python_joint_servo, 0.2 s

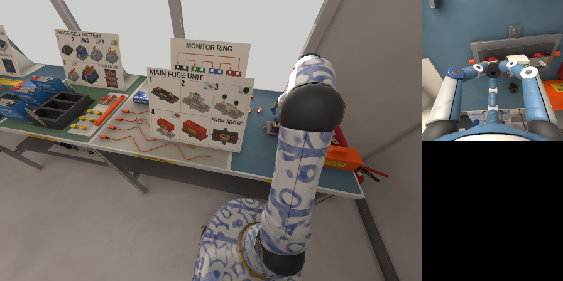R joints -18 28 -33 82 15 75 109, 552 -45 63, -1 -1 -100, -58 -81 1, 25, tips 0 -18 147, 19 11 147, -18 12 147. Torso joints 374. Base. Camera 13 166 541, 60 13 -79, 21 -98 0
arm.servo_j([-0.311, 0.491, -0.578, 1.427, 0.259, 1.307, 1.909])
arm.gripper.move(0.025)
arm.move_thumb(0.000, -0.018, 0.147)
arm.move_index(0.019, 0.011, 0.147)
arm.move_middle(-0.018, 0.012, 0.147)
torso.move(0.374)
base.move(0.000, 0.000, 0.000)

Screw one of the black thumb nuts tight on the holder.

arm.servo_j([-0.311, 0.491, -0.578, 1.428, 0.260, 1.307, 1.910])
arm.gripper.move(0.008)
arm.move_thumb(0.000, -0.007, 0.141)
arm.move_index(0.002, 0.002, 0.138)
arm.move_middle(-0.003, 0.001, 0.139)
